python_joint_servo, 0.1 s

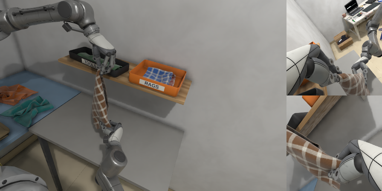R joints 9 35 -49 120 -30 -27 144, 533 -25 180, 30 94 -16, 95 -30 0, 0, tips 17 42 135, 25 54 136, 6 51 135, -11 51 132. L joints 92 50 -57 104 115 -70 -12, 577 4 429, -5 0 -100, -3 100 0, 0, tips 17 -43 135, 27 -52 135, 8 -55 137, -12 -51 132. Torso joints 761. Base. Camera 62 -352 752, 78 25 -57, 38 -91 13
right.servo_j([0.161, 0.612, -0.850, 2.095, -0.521, -0.474, 2.507])
right.gripper.move(0.000)
right.move_thumb(0.017, 0.042, 0.135)
right.move_index(0.025, 0.054, 0.136)
right.move_middle(0.006, 0.051, 0.135)
right.move_ring(-0.011, 0.051, 0.132)
left.servo_j([1.599, 0.871, -1.003, 1.809, 2.011, -1.213, -0.204])
left.gripper.move(0.000)
left.move_thumb(0.017, -0.043, 0.135)
left.move_index(0.027, -0.052, 0.135)
left.move_middle(0.008, -0.055, 0.137)
left.move_ring(-0.012, -0.051, 0.132)
torso.move(0.761)
base.move(0.000, 0.000, 0.000)

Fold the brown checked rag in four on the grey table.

right.servo_j([0.237, 0.711, -0.904, 2.128, -0.436, -0.514, 2.486])
right.move_thumb(0.019, 0.065, 0.125)
right.move_index(0.021, 0.040, 0.130)
right.move_middle(0.006, 0.045, 0.132)
left.servo_j([1.605, 0.920, -1.034, 1.885, 1.959, -1.162, -0.067])
left.move_thumb(0.020, -0.068, 0.125)
left.move_index(0.021, -0.040, 0.129)
left.move_middle(0.006, -0.044, 0.132)
